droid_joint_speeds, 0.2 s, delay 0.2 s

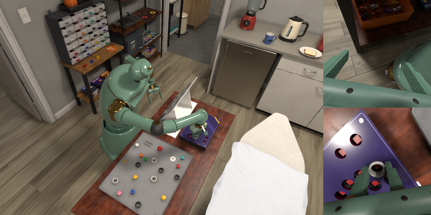R joints 123 16 -97 65 -116 108 -131, 687 -106 784, 0 0 -100, -59 -81 0, 33. L joints -63 28 31 129 109 -39 -78, 209 352 558, 49 -42 -77, -65 -76 0, 110. Torso joints 80. Base. Camera 740 -1016 1930, -23 67 -71, 93 35 3

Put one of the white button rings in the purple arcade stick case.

[0.00, 0.01, 0.00, 0.03, 0.00, 0.00, 0.02, 1.00, 0.00, 0.00, 0.00, 0.00, 0.00, 0.00, 0.00, 0.00, 0.000, 0.000, 0.000, 0.00]
